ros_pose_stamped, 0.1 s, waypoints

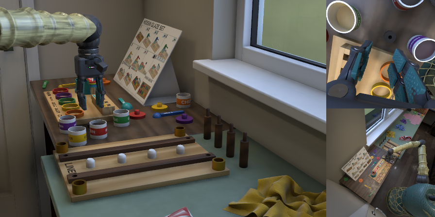R 589 -403 77, 0 1 -100, -100 9 0, 42. Base. Camera 89 -1734 497, 47 83 -30, 87 -50 0
pose: {position: {x: 0.5890, y: -0.4026, z: 0.0768}, orientation: {x: -0.675, y: 0.738, z: 0.003, w: 0.003}}
gripper: {position: 0.0422}
base: {forward: 0.0000, left: 0.0000, turn_left: 0.000}

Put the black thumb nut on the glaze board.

pose: {position: {x: 0.5800, y: -0.4281, z: 0.0643}, orientation: {x: -0.676, y: 0.737, z: 0.003, w: 0.000}}
base: {forward: 0.0000, left: 0.0000, turn_left: -0.001}
